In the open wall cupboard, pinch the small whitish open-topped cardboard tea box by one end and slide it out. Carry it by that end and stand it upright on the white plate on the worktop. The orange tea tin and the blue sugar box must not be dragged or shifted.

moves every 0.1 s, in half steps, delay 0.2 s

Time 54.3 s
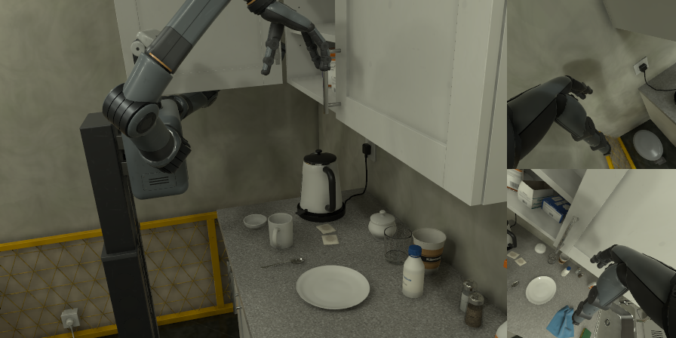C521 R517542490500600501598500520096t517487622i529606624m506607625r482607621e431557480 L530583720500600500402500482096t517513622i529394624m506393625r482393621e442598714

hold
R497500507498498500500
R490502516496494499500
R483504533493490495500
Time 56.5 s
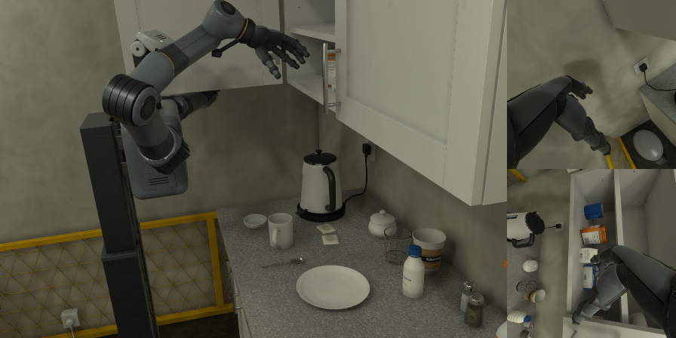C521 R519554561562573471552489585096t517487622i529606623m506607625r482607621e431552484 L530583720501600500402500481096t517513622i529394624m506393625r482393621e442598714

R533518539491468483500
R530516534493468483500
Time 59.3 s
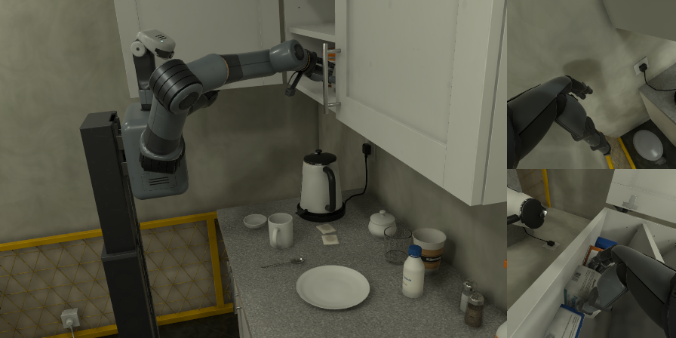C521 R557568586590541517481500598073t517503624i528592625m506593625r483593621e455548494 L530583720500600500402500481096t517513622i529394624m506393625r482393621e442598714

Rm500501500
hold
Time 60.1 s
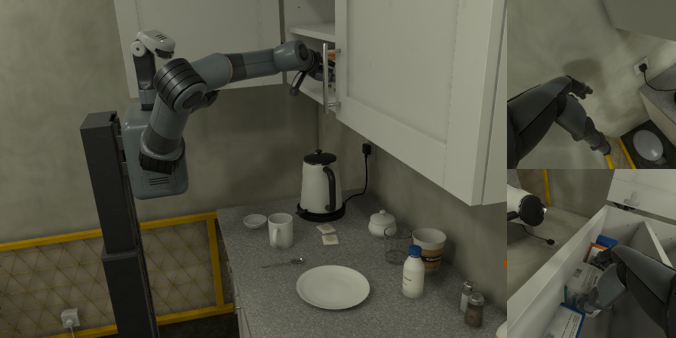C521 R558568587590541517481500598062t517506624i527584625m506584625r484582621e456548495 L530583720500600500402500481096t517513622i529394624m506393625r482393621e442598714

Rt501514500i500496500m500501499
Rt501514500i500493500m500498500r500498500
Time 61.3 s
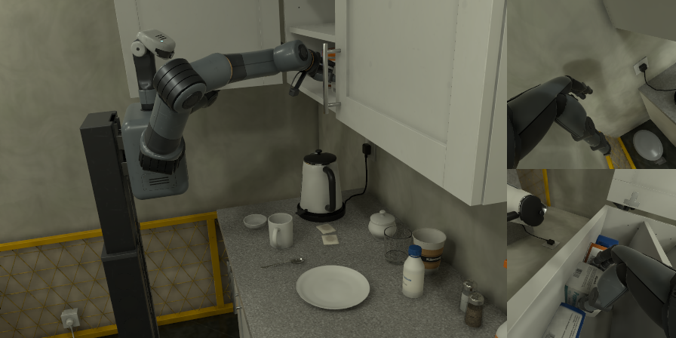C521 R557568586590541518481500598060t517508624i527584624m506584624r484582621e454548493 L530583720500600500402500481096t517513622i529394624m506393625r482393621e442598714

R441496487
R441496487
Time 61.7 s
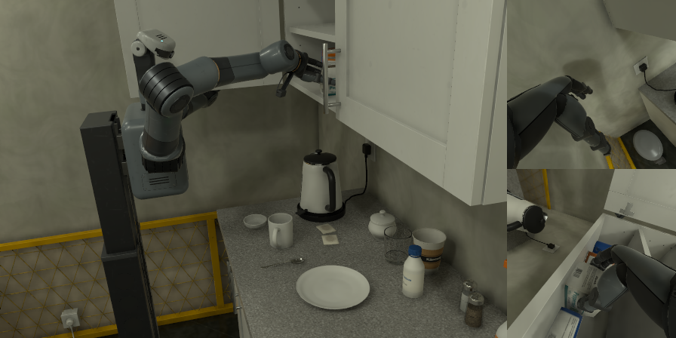C521 R545568584590541518481500598060t517508624i527584624m506584624r484582621e446551487 L530583720500600500402500481096t517513622i529394624m506393625r482393621e442598714

R445486489
R450482490
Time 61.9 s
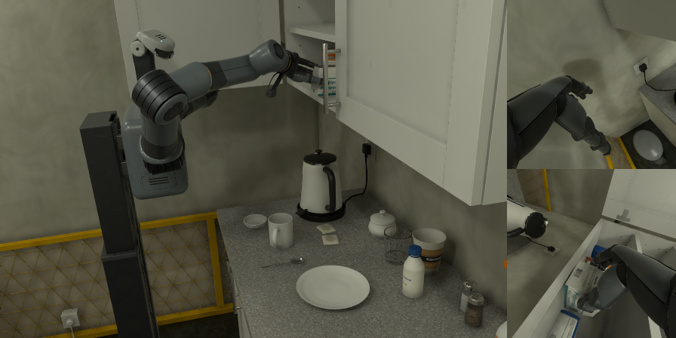C521 R539567583590541518480500598060t517508624i527584624m506584624r484582621e445556482 L530583720500600500402500482096t517513622i529394624m506393625r482393621e442598714

R460484492
R475488496
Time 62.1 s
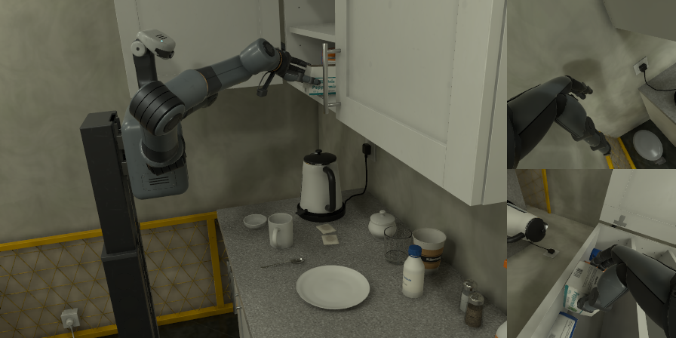C521 R535566582590541518480500598060t517508624i527584624m506584624r484582621e445559480 L530583720500600500402500482096t517513622i529394624m506393625r482393621e442598714

R488494498
R496498501
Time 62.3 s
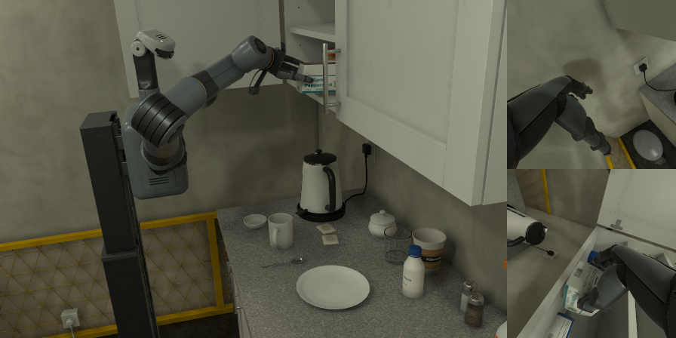C521 R529564581590541518480500598060t517508624i527584624m506584624r484582621e446564476 L530583719500600500402500482096t517513622i529394624m506393625r482393621e442598714

hold
Rt502516499m500496500r500497499
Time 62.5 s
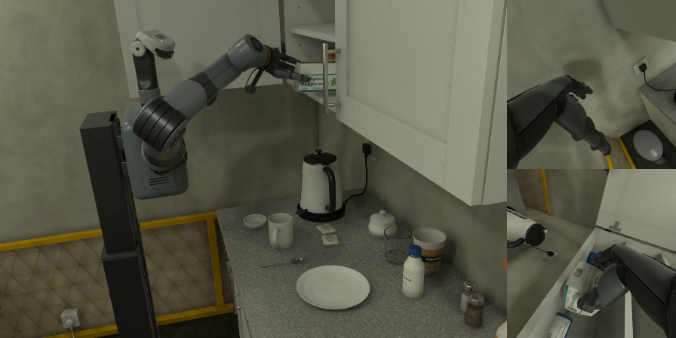C521 R528563581589541518480500598060t517508624i527584624m506584624r484582621e446565476 L530583720500600500402500481096t517513622i529394624m506393625r482393621e442598714

hold
R495496497500496500500
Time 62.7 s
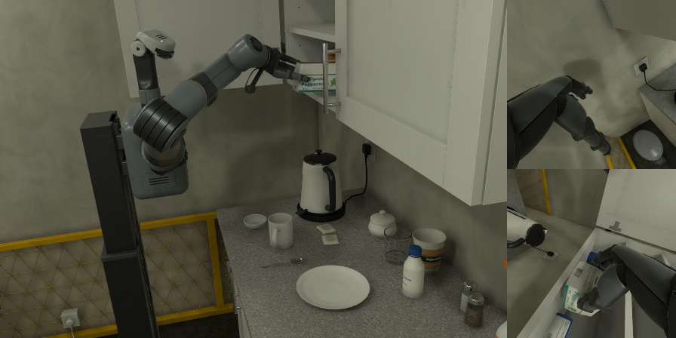C521 R529563581589541518480500598060t517508624i527584624m506584624r484582621e446565476 L530583720500600500402500481096t517513622i529394624m506393625r482393621e442598714

R489494496500490500500
R483492493502482500500
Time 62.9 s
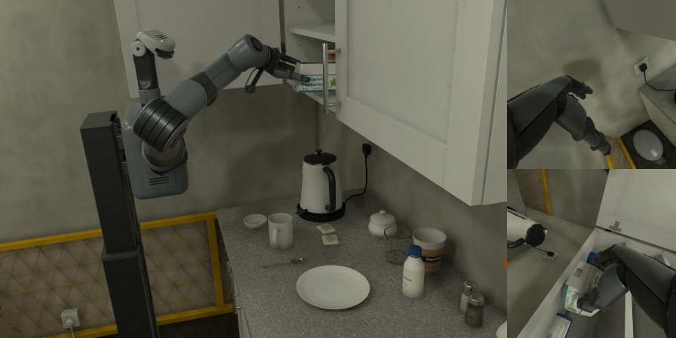C521 R528563581589541518480500598060t518508624i527584624m506584625r484581621e447566476 L530583720500600500402500481096t517513622i529394624m506393625r482393621e442598714

R474488490502476500500
R469486487500470500500
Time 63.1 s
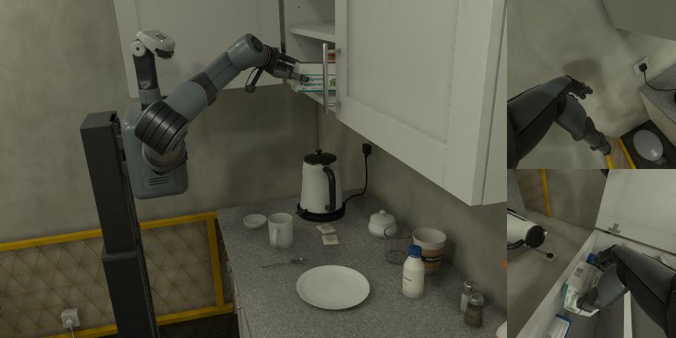C521 R527563581588541522475500597060t518508624i527584624m506584625r484581621e449570474 L530583720500600500402500481096t517513622i529394624m506393625r482393621e442598714

R465486485498466500500
R463490486500464500500
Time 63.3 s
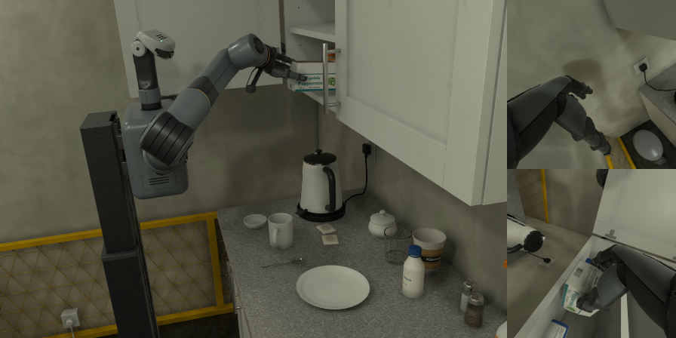C521 R524561580586541532465500594060t518508624i527584624m506584625r484581621e452576472 L530583720500600500402500481096t517513622i529394624m506393625r482393621e442598714

R463494486500464500500t499516499r500498500
R465500481500464500500
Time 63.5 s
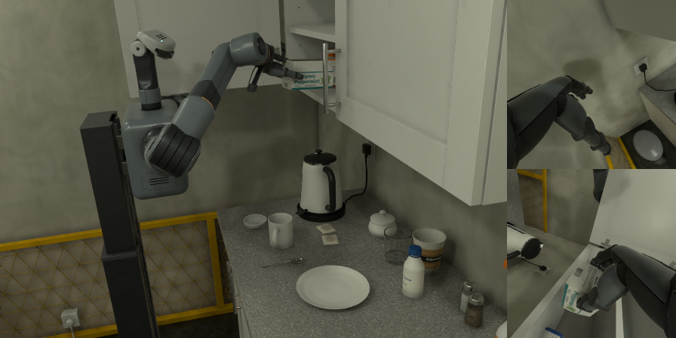C521 R521560578582541540456500590060t518508624i527584624m506584625r484581621e453579472 L530583719500600500402500482096t517513622i529394624m506393625r482393621e442598714

R466510477500464500500
R468534465498466502500
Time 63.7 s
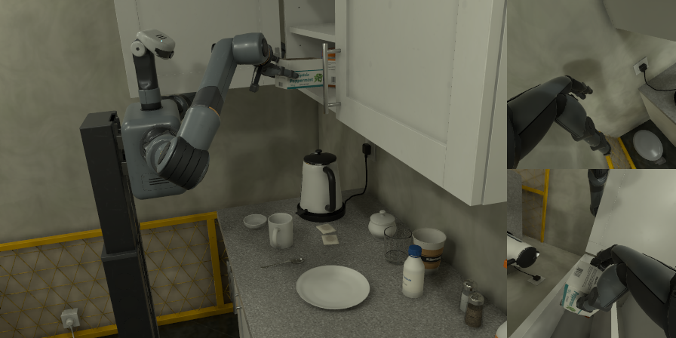C521 R515559577574540554441500581060t518508624i527584624m506584625r484581621e459590471 L530583720500600500402500482096t517513622i529394624m506393625r482393621e442598714

R474556454498470502500
R492574449500480500500e493600505
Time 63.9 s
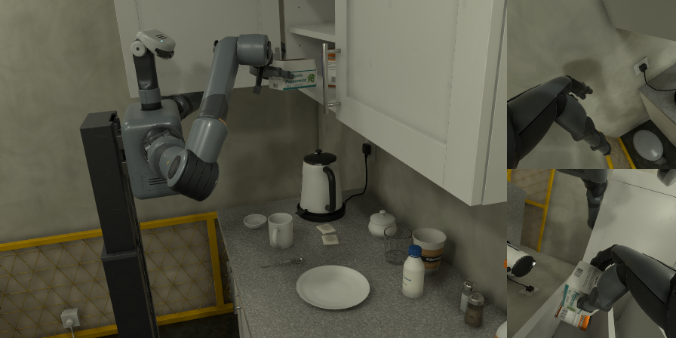C521 R511561574566540563431500572060t517508624i527584624m506584625r484582621e463599472 L530583720500600500402500481096t517513622i529394624m506393625r482393621e442598714

R506586446500490500500
R514592449498498502500
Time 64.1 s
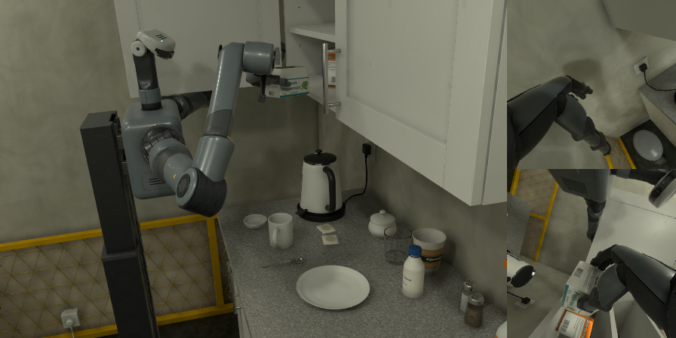C521 R509568569559540570424500564060t517508624i527584624m506584625r484582621e463611473 L530583720500600500402500481096t517513622i529394624m506393625r482393621e442598714

R522592450
R524590449498504500500e450562506
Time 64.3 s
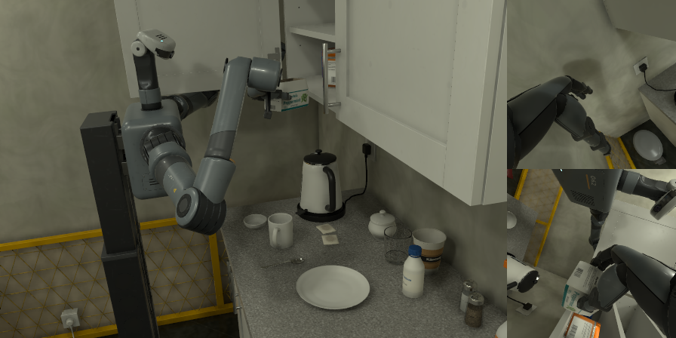C521 R510578563557540572422500562060t517508624i527584624m506584625r484582621e459622473 L530583720500600500402500481096t517513622i529394624m506393625r482393621e442598714

R526586449498508500500e446552505
R526586449498508500500e449548508
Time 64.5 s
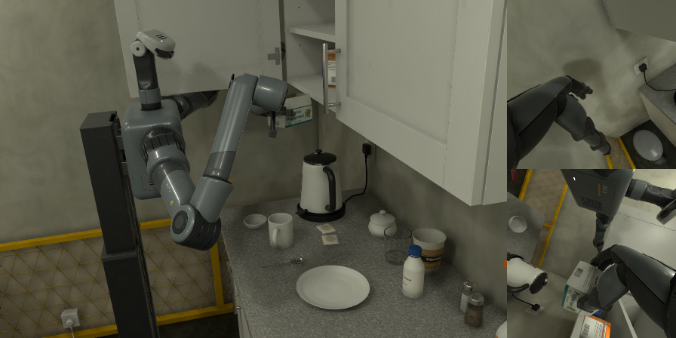C521 R513588558558540571422500563060t517508624i527584624m506584625r484582621e454629474 L530583720500600500402500482096t517513622i529394624m506393625r482393621e442598714

R526586449498508500500e453542512
R526586449498508500500e453536512
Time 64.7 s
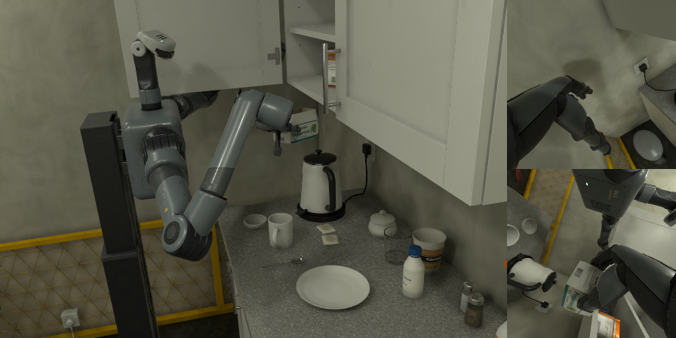C521 R515595553559540570424500565060t517508624i527584624m506584625r484582621e451632475 L530583720500600500402500482096t517513622i529394624m506393625r482393621e442598714

R526584447500508500500e456532513
R524584448500508500500e458530513
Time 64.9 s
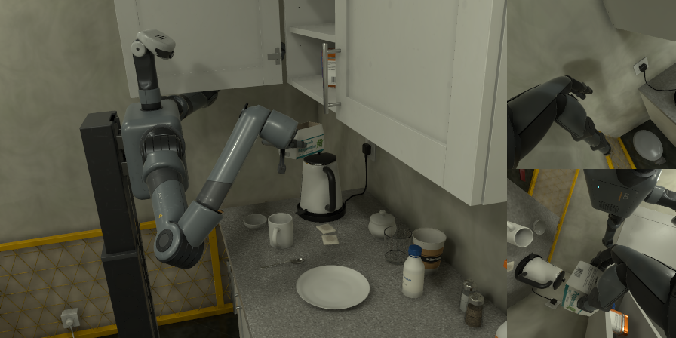C521 R519607546562541567426500567060t517508624i527584624m506584625r484582621e443639477 L530583720500600500402500482096t517513622i529394624m506393625r482393621e442598714

R520586448498510500500e459526513
R518586446498512500500e459522513
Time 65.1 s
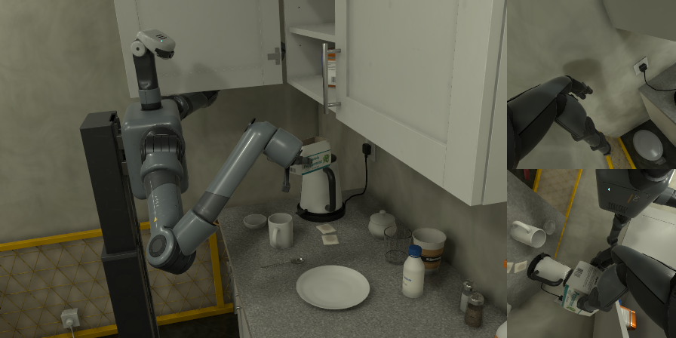C521 R522617540564540566428500570060t517508624i527584624m506584625r484582621e438643478 L530583720500600500402500481096t517513622i529394624m506393625r482393621e442598714

R515586445500512500500e460520515
R512586447500514500500
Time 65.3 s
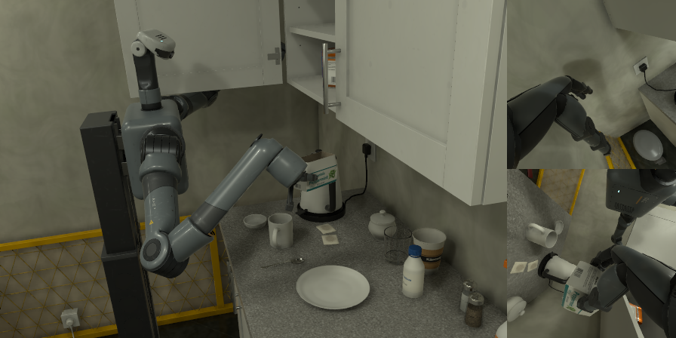C521 R524627534566541563431500572060t517508624i527584624m506584625r484582621e433645480 L530583720500600500402500481096t517513622i529394624m506393625r482393621e442598714

R510586448500516500500
R506586448500516500500
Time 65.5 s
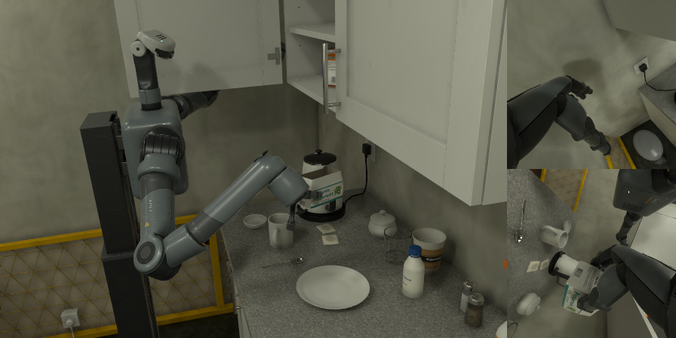C521 R526636528569540560434500575060t517508624i527584624m506584625r484582621e429648482 L530583720500600500402500481096t517513622i529394624m506393625r482393621e442598714

R502588449500518500500
R498590452498520500500e458514519
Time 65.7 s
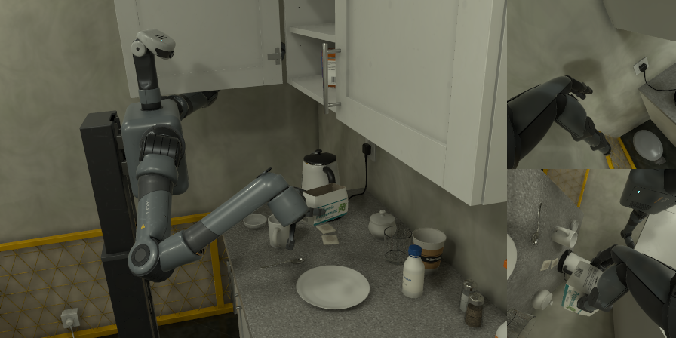C521 R527646522573540556439500579060t517508624i527584624m506584625r484582621e425650484 L530583720500600500402500481096t517513622i529394624m506393625r482393621e442598714

R497588456498522500500e460512519
R496584462500522500500
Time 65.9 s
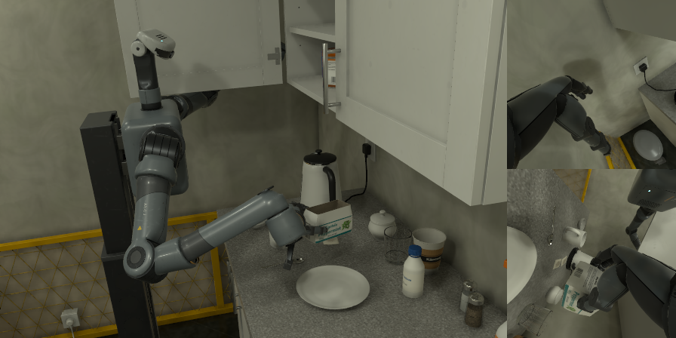C521 R528656516576540550445500584060t517508624i527584624m506584625r484582621e421652487 L530583720500600500402500481096t517513622i529394624m506393625r482393621e442598714

R495574470500518500500
R495556481500512500500
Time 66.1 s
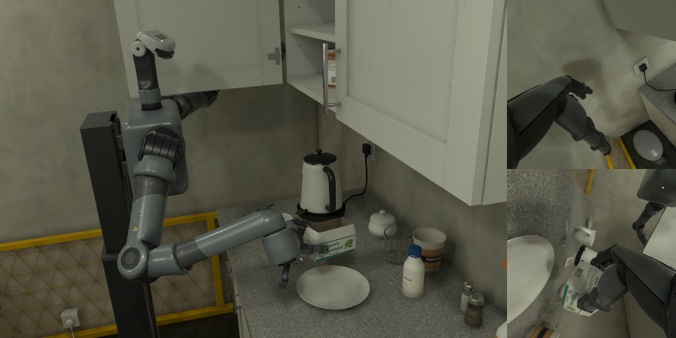C521 R527664512579541545451500587060t517508624i527584624m506584625r484582621e419653488 L530583720500600500402500481096t517513622i529394624m506393625r482393621e442598714

R498532490500508500500
R499514496
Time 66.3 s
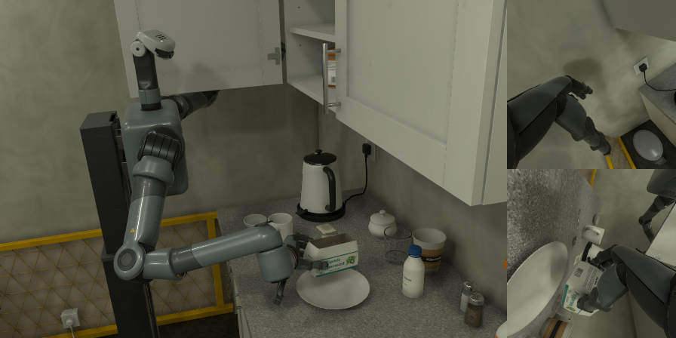C521 R527674508583541539458500591060t517508624i527584624m506584625r484582621e415656492 L530583720500600500402500481096t517513622i529394624m506393625r482393621e442598714

hold
hold
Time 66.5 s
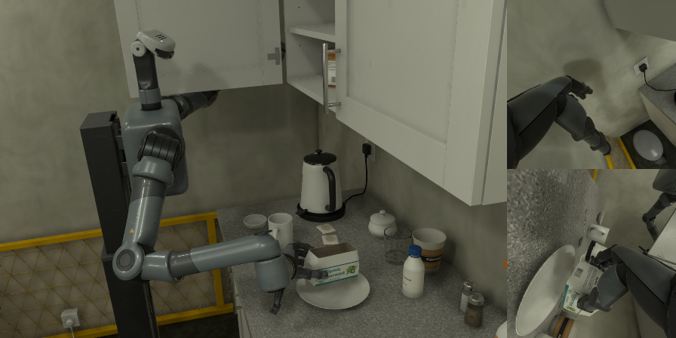C521 R527677507584541537460500592060t517508624i527584624m506584625r484582621e415656492 L530583720500600500402500481096t517513622i529394624m506393625r482393621e442598714

hold
hold
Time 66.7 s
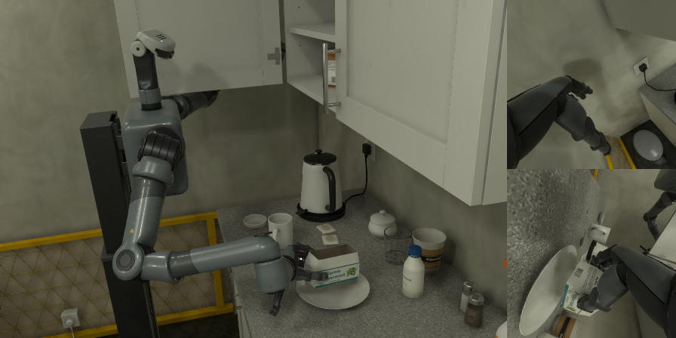C521 R527677507584541537460500592060t517508624i527584624m506584625r484582621e414656492 L530583720500600500402500481096t517513622i529394624m506393625r482393621e442598714

R500506498
R499514496
R499524496
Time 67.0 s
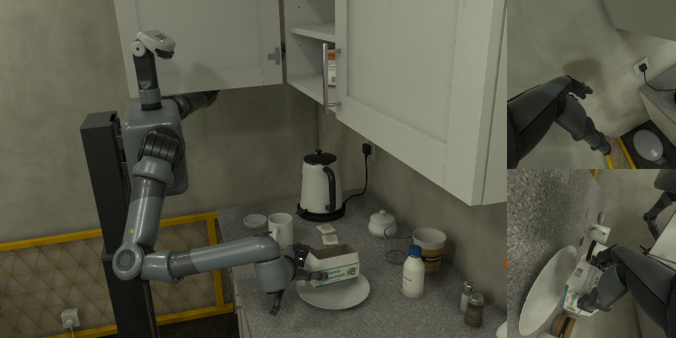C521 R527677507584541537460500592060t517508624i527584624m506584625r484582621e414656492 L530583720500600500402500481096t517513622i529394624m506393625r482393621e442598714

R499532496
R500532498
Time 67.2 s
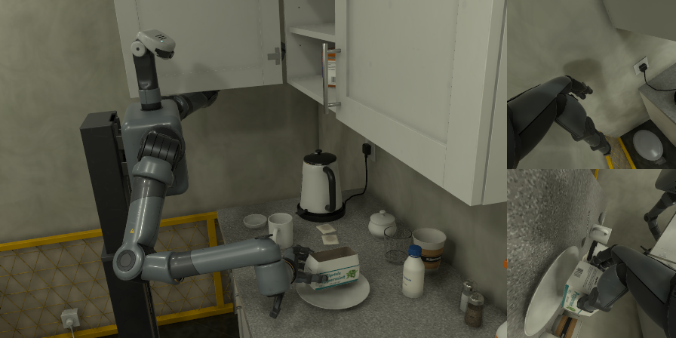C521 R527681506584541536460500592060t517508624i527584624m506584625r484582621e415656493 L530583720500600500402500481096t517513622i529394624m506393625r482393621e442598714

R498526498
R498520500
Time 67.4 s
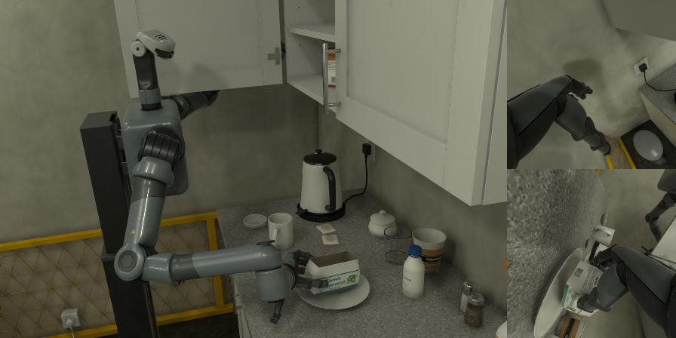C521 R527684506584541537460500592060t517508624i527584624m506584625r484582621e415657494 L530583720500600500402500481096t517513622i529394624m506393625r482393621e442598714

R498516500
R500508500
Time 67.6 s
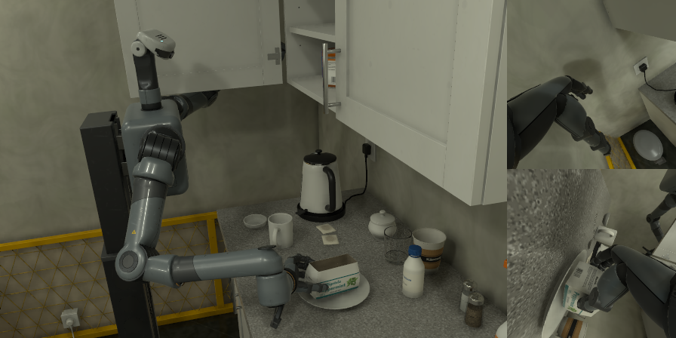C521 R527687506584541537460500592060t517508624i527584624m506584625r484582621e415658494 L530583720500600500402500481096t517513622i529394624m506393625r482393621e442598714

hold
hold
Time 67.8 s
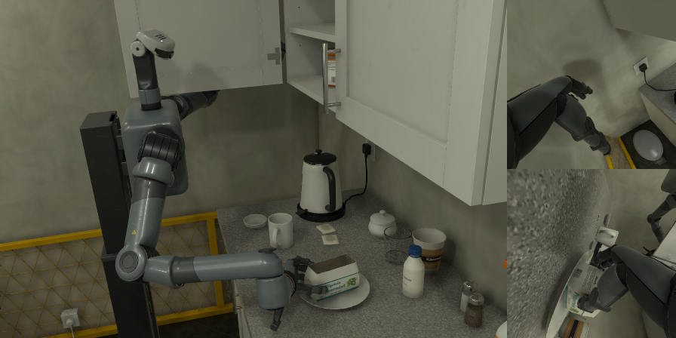C521 R527687506584540537460500592060t516508624i527584624m506584625r484582621e416658495 L530583720500600500402500481096t517513622i529394624m506393625r482393621e442598714

hold
R500502500t502512500i500493500r500498500
Rt501504500i500498500m500499500r500499500
Rt500499500i500501500m500501500r500501500
Rt500499500i500502500m500502500r500502500
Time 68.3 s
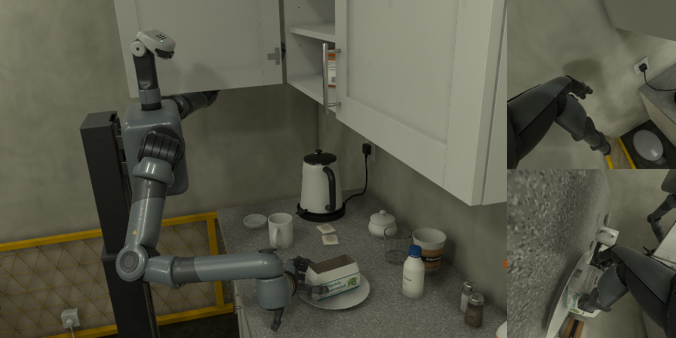C521 R527688506584540537460500592063t516506624i527584625m506585625r484582621e416658495 L530583720500600500402500481096t517513622i529394624m506393625r482393621e442598714

Rt500499500i500502500m500502500r500502500
Rt500499500i500502500m500503500r500503500
Rt501495500i501506500m500506500r499507500
Rt501493500i501508500m500508500r499510500
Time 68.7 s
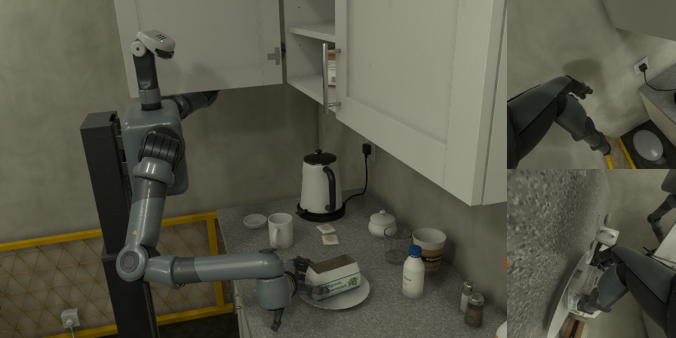C521 R527688506584541537460500592066t516505624i527587625m506587625r484584621e416658494 L530583720500600500402500481096t517513622i529394624m506393625r482393621e442598714

Rt501495500
hold
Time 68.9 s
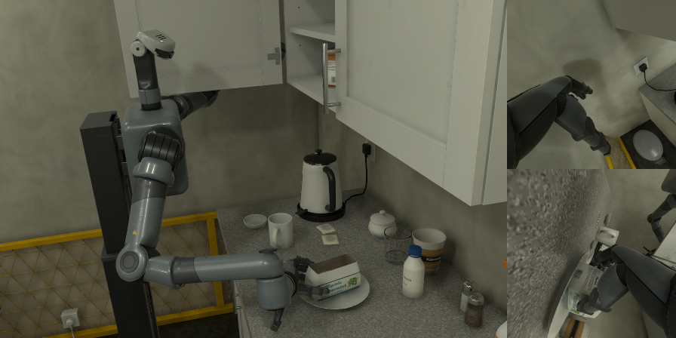C521 R527688506584541537460500592074t516501624i528591625m506592625r484590621e416658494 L530583720500600500402500481096t517513622i529394624m506393625r482393621e442598714

R498498498t500498500i500503500m500503500r500504500
R491496495t500493500i501508500m500508500r499509500
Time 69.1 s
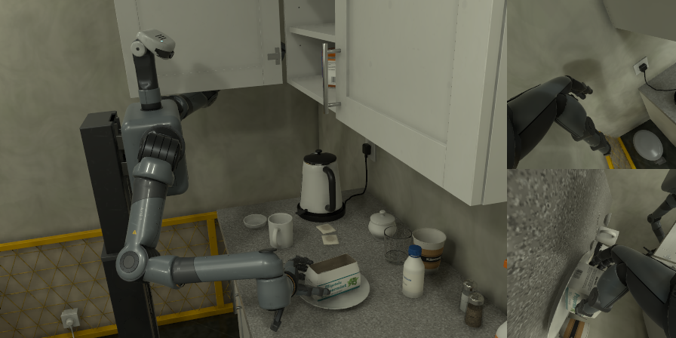C521 R527688506584541537460500592080t517499624i528594625m506594625r483594621e416658494 L530583720500600500402500481096t517513622i529394624m506393625r482393621e442598714

R481490493t500489498i501511499m500512500r499510500
R468482487r499508500
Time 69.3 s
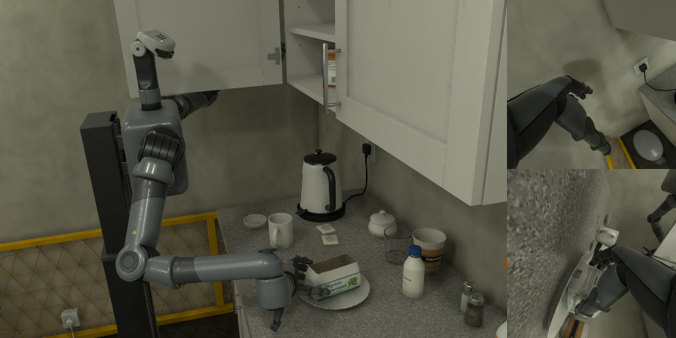C521 R526687506584541536460500592085t516496624i528598625m506597625r483597621e415658494 L530583720500600500402500481096t517513622i529394624m506393625r482393621e442598714

R456472481r500505500
R452458479r500503500e456478493
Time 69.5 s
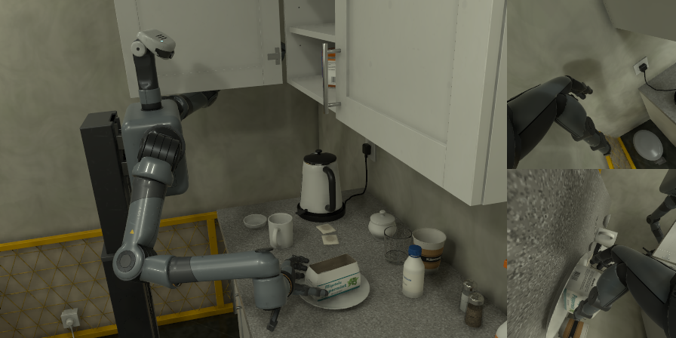C521 R523686504584541536460500592096t517489622i529605624m506605625r482604621e412657494 L530583720500600500402500481096t517513622i529394624m506393625r482393621e442598714

R452446479
R459440482500500500500
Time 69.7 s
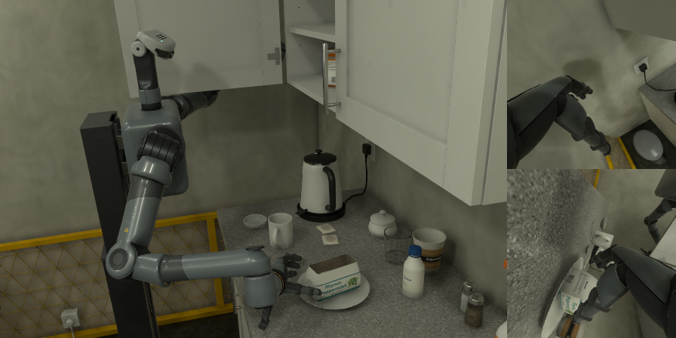C521 R517681502584541536460500592096t516488622i529606624m506607625r482606621e407655494 L530583720500600500402500481096t517513622i529394624m506393625r482393621e442598714

R465444485
R474458490
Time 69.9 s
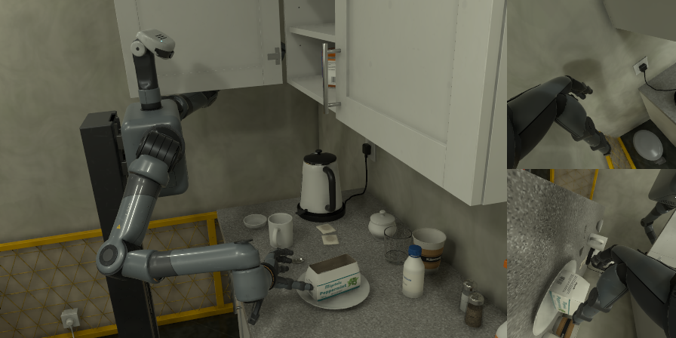C521 R512674500584541536460500592096t516487622i529606624m506607625r482607621e403652493 L530583720500600500402500482096t517513622i529394624m506393625r482393621e442598714

R485474494
R493488497
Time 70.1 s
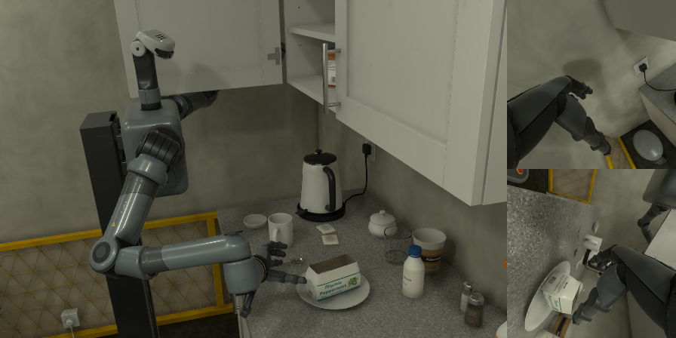C521 R510670499584541536460500592096t516487622i529606624m506607625r482607621e401651493 L530583720500600500402500481096t517513622i529394624m506393625r482393621e442598714

hold
hold
